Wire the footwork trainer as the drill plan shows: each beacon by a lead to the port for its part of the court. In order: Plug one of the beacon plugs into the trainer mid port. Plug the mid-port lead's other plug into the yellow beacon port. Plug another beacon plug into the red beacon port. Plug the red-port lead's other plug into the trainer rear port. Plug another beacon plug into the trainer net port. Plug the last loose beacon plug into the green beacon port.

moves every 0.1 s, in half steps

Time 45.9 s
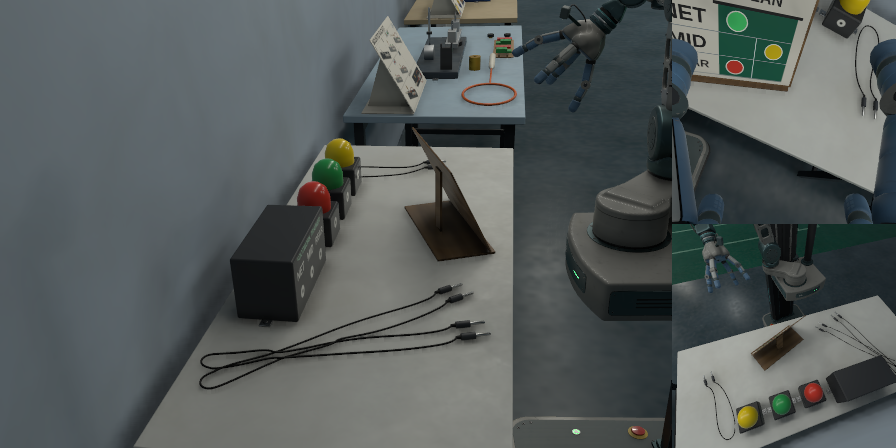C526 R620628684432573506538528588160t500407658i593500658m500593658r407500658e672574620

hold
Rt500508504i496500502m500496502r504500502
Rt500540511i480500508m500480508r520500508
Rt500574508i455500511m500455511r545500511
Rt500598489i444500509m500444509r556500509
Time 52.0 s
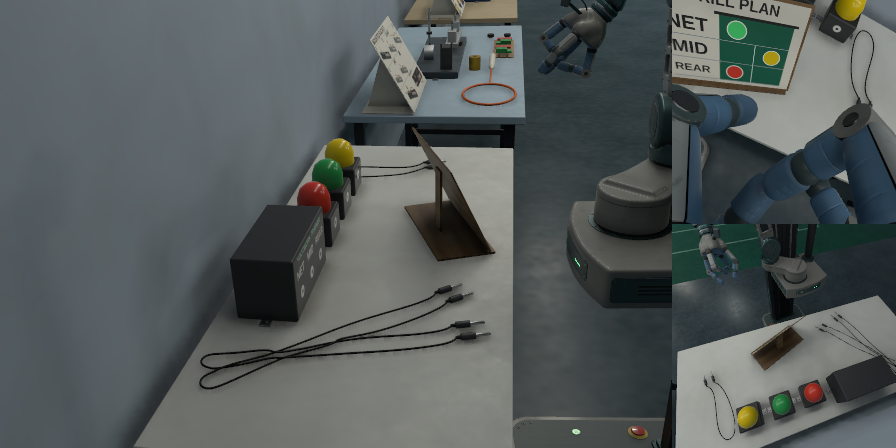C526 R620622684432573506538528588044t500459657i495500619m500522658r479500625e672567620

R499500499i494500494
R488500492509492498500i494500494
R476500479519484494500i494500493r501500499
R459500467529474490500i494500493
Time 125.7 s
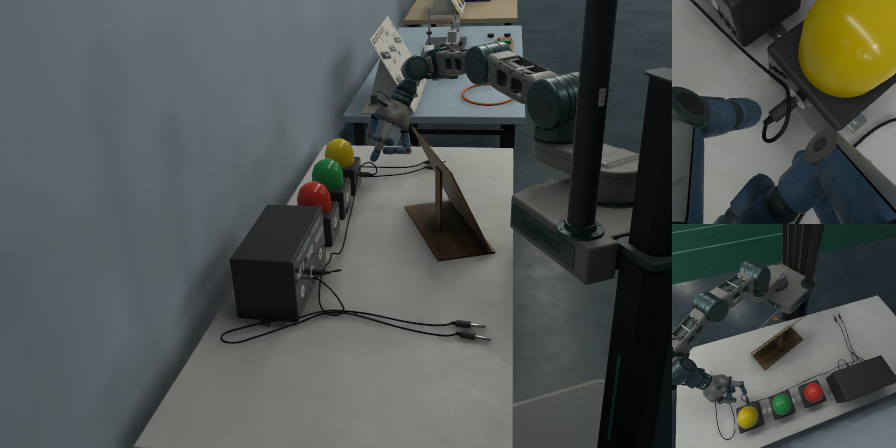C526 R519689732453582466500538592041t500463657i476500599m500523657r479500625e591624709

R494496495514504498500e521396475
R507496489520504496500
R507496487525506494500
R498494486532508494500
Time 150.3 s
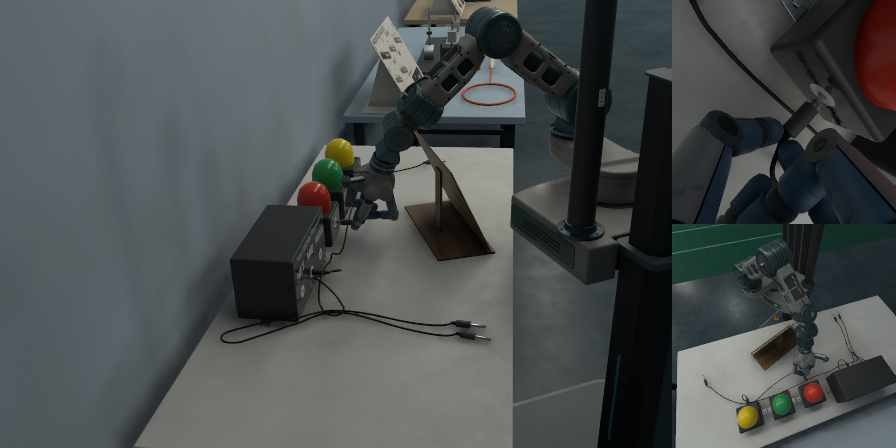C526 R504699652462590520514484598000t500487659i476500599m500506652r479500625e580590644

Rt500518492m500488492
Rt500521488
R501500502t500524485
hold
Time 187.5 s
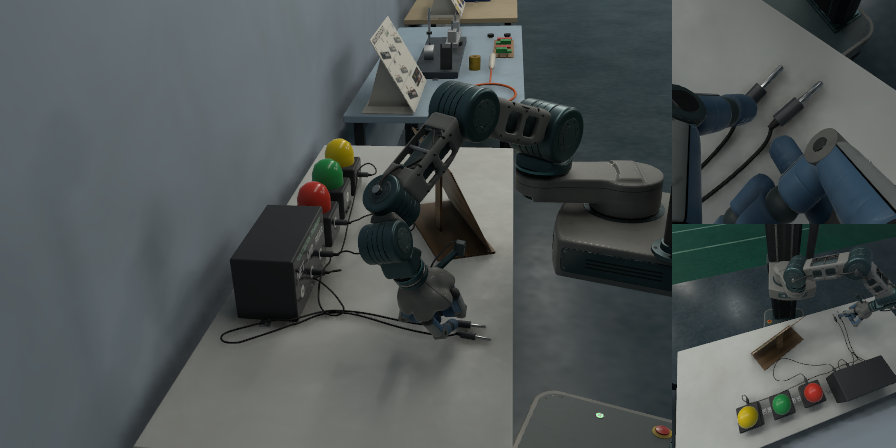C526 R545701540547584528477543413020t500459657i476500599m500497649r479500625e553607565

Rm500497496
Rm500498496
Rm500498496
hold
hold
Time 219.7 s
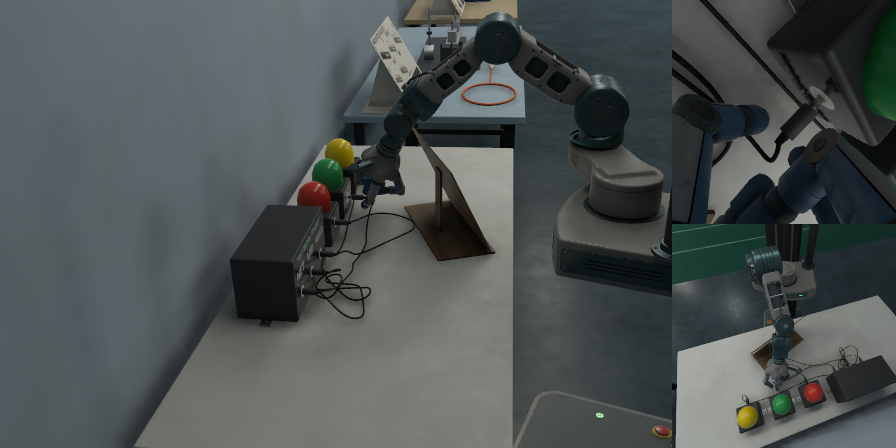C526 R511699688466587535513468594028t500471658i476500599m500518657r479500625e584595649

hold
R500500500500500500500
hold
Rt500511500m500494500
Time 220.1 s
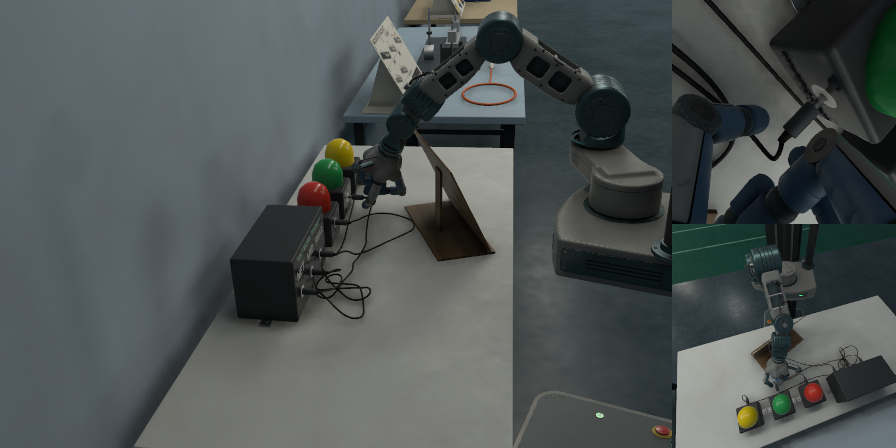C526 R511699688465587535513468594028t500471658i476500599m500518657r479500625e585594649

Rt500509502m500487494
Rt500509502m500486493
Rt500513498m500486492
Rt500514496m500488493
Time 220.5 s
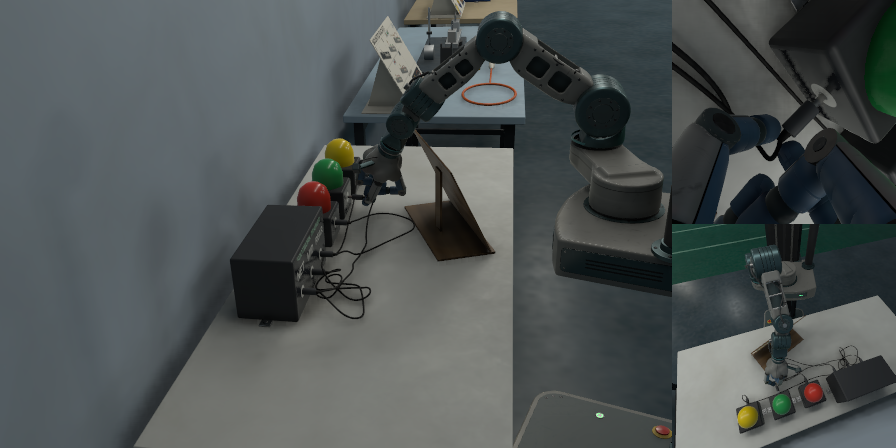C526 R511699688465587535513468594003t500485659i476500599m500507652r479500625e585594649

Rt500512496m500489494
Rt500517493
Rt500519491m500488493
R500500500t500522488m500487491
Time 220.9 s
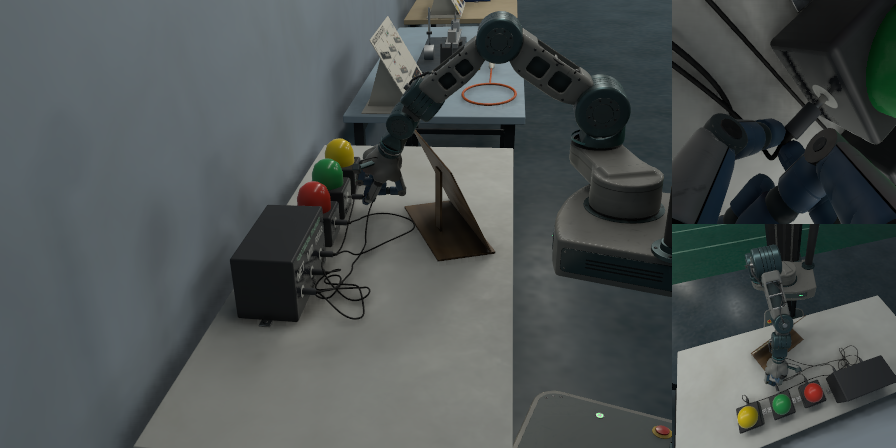C526 R511699688465587535513468594000t500488659i476500599m500507653r479500625e585594649

Rt500524485m500487491
hold
Rt500524485
Rt500523484
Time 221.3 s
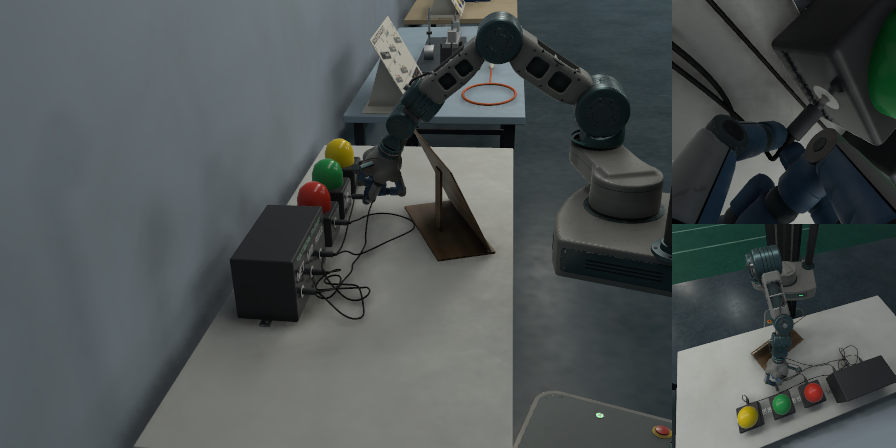C526 R511700688465587535513468594000t500490658i476500599m500509653r479500625e584595649

hold
R494494501
R488492502
R483490503
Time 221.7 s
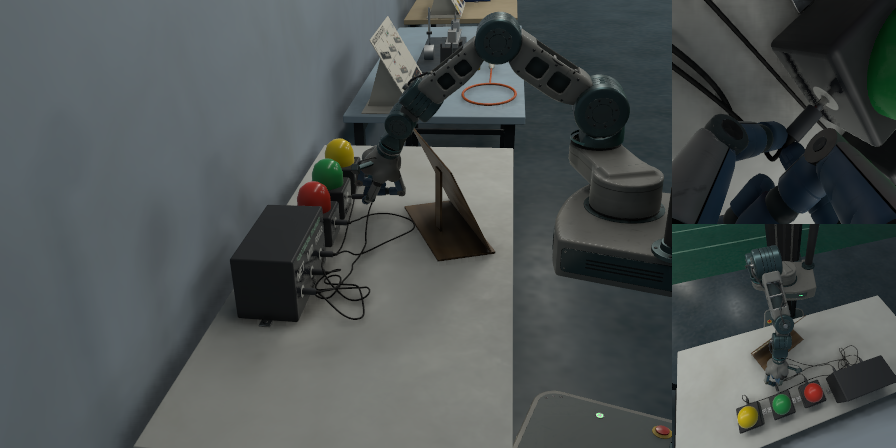C526 R511700688466588535513468594000t500490658i476500599m500509653r479500625e584595649

R476488502
R472488504
R468488504
R465488499t500505497
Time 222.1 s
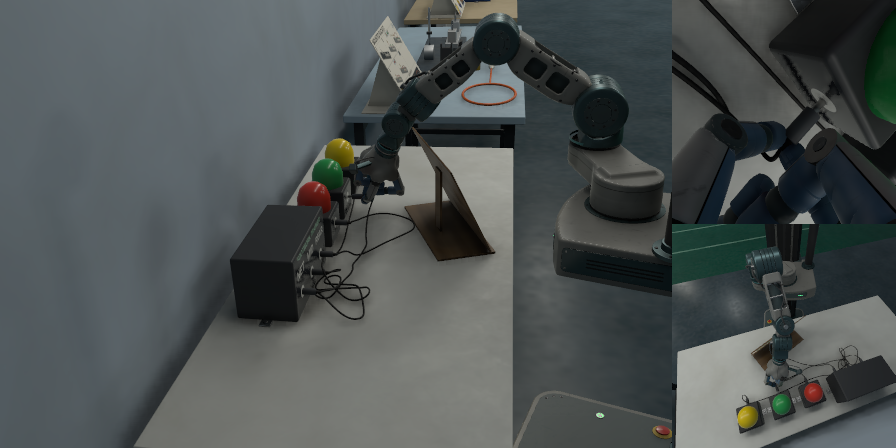C526 R510700688468588535513468594000t500490658i476500599m500508653r479500625e583595649

R460488495t500508496
R458486494t500512493
R458482494t500517490
R457480501t500521487
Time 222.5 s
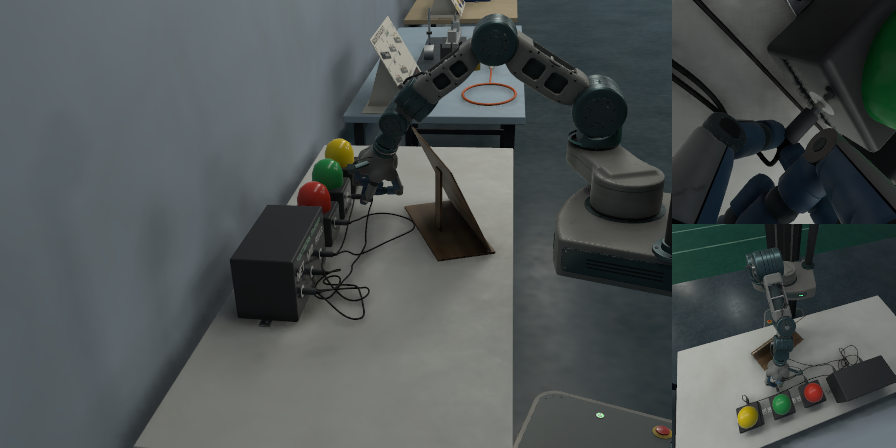C526 R510699688469589535513468594000t500489658i476500599m500507652r479500625e581596649

R457480506t500522486
R457480510
R458484512
R456486508
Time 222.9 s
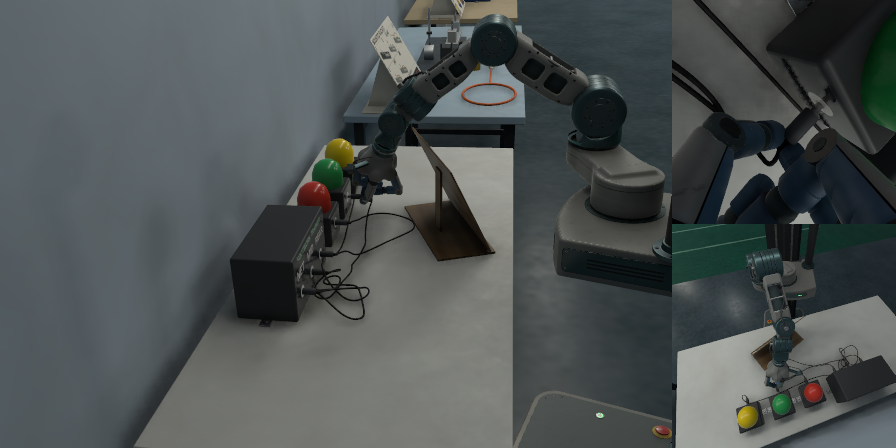C526 R509700689469589534512468594000t500489658i476500599m500507652r479500625e581596650

R455486502
hold
R472482499
R481486499
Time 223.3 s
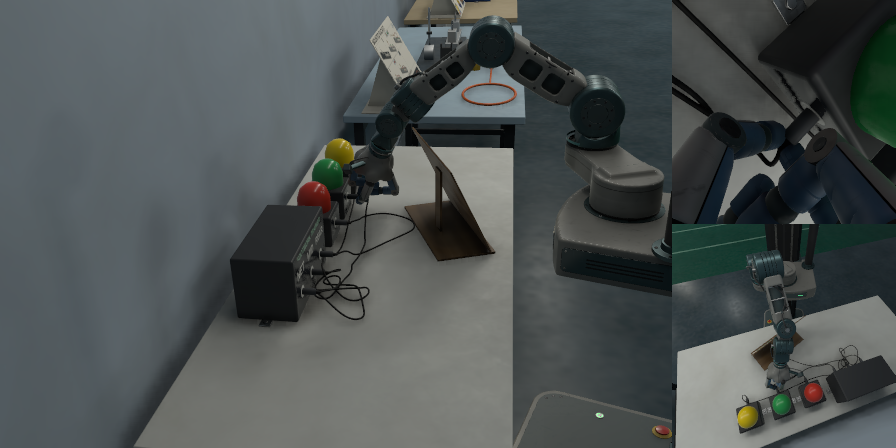C526 R507700689468588534512468594000t500489657i476500599m500508652r479500625e580597650

R493490499
R500494500
R504496500
R506496499
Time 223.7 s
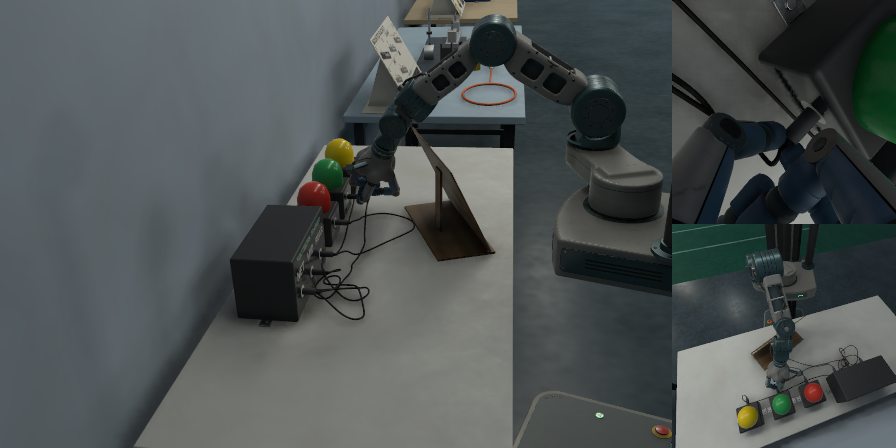C526 R507700689465587535513468594000t500490657i476500599m500508653r479500625e581596650

R504496500t500507497
Rt500510496
Rt500514493
Rt500503496m500506502
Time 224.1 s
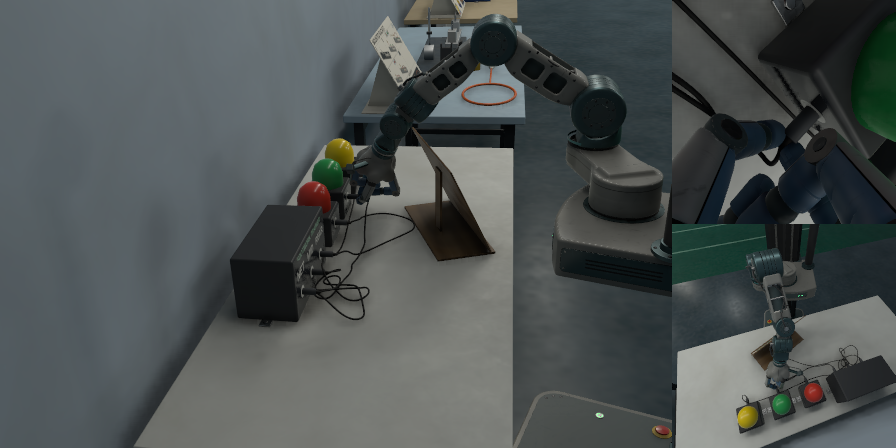C526 R507700689465587535513468594000t500489658i476500599m500508653r479500625e582596650

Rt500491499m500509502
Rt500491499
Rt500491498
Rt500491498m500499501
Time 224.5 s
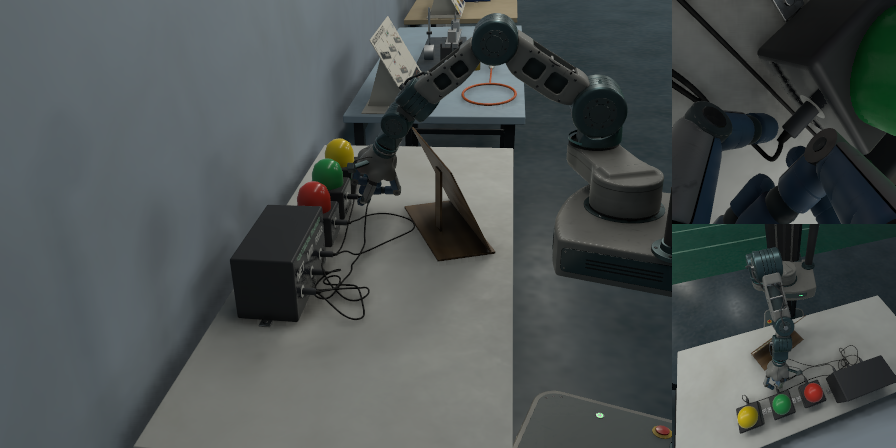C526 R508699689465587535513468594018t500479656i476500599m500516655r479500625e582595650

Rt500489499m500495501
Rt500485501m500494500
Rt500484502m500496501
Rm500499502
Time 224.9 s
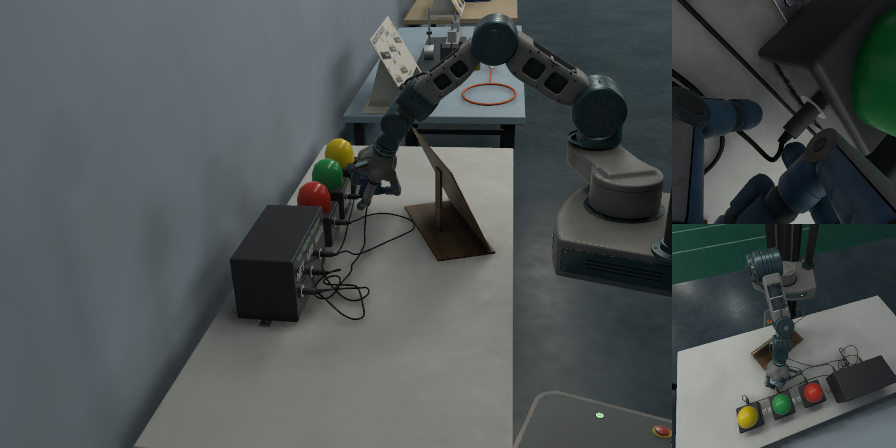C526 R508699689465587535513468594030t500462657i476500599m500511656r479500625e582595650

Rt500495501
hold
hold
R517488490
R532474475497502499500
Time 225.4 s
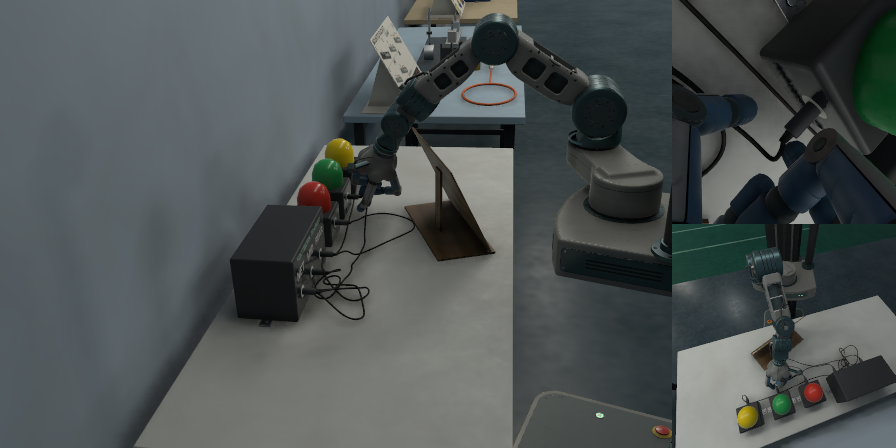C526 R509699688465587535513468594034t500459658i476500599m500512658r479500625e583594649

R531464444491502500500
R518458417487504501500
R511436421485506497500
R507410443482506496500
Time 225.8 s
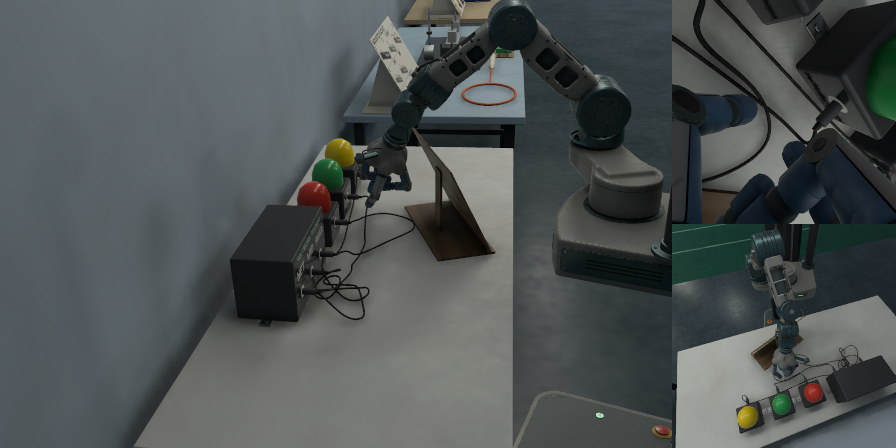C526 R514689674466590529516475596033t500459658i476500599m500512658r479500625e591585644

R508392477482504496500
R507386501485504497500e550466509
R505382509485506497500e543474511
R507380508485506497500e533476509
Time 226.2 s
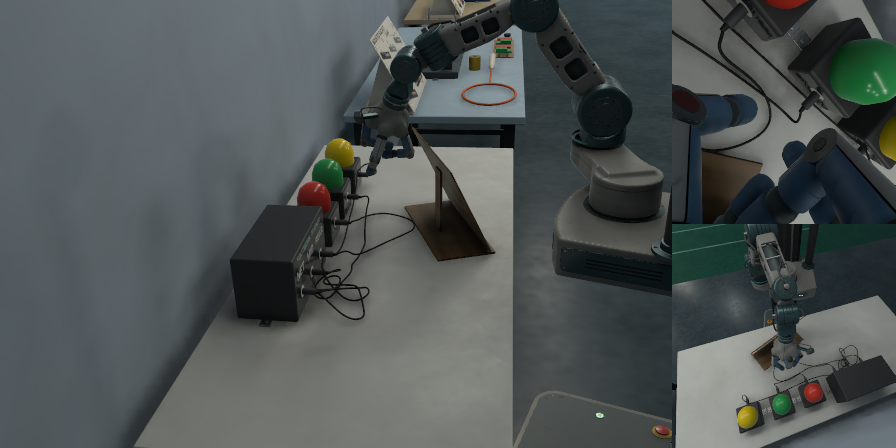C526 R516665671468593520519486597033t500459658i476500599m500512658r479500625e601577644

R506382510485506497500e528480510
R505388509485504497500
R505408509487504498500
R502434508491502496500
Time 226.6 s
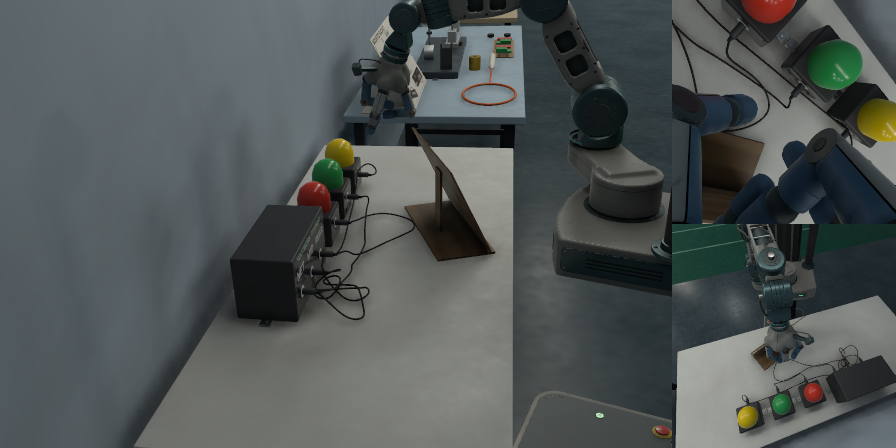C526 R517643673470595511522495597033t500459658i476500599m500512658r479500625e606573646

R500464504
hold
hold
hold
hold
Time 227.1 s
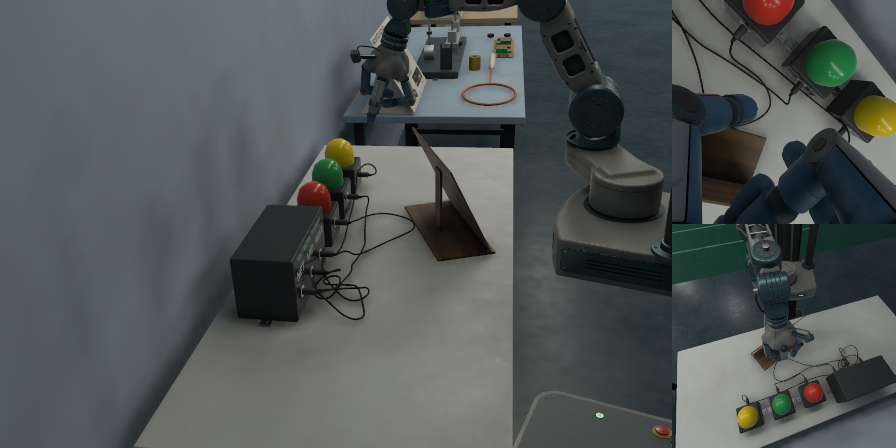C526 R517638673471595509522497597033t500459658i476500599m500512658r479500625e605573647

hold
R499500498
R498500497
hold
hold
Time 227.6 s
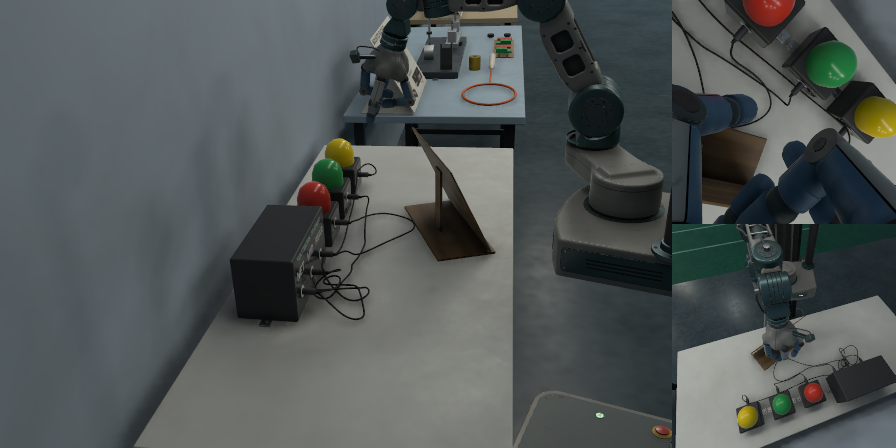C526 R517638673471595509522497597033t500459658i476500599m500512658r479500625e605573647

hold
hold
hold
hold
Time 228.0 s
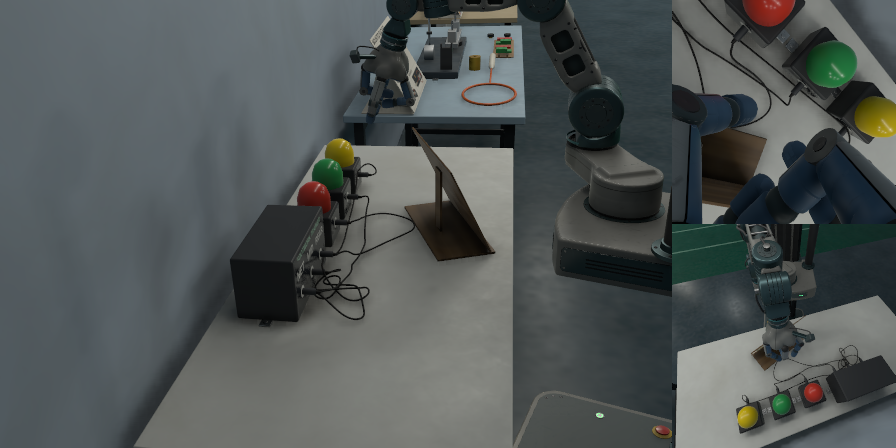C526 R517638673471595509522497597033t500459658i476500599m500512658r479500625e605573647

hold
hold
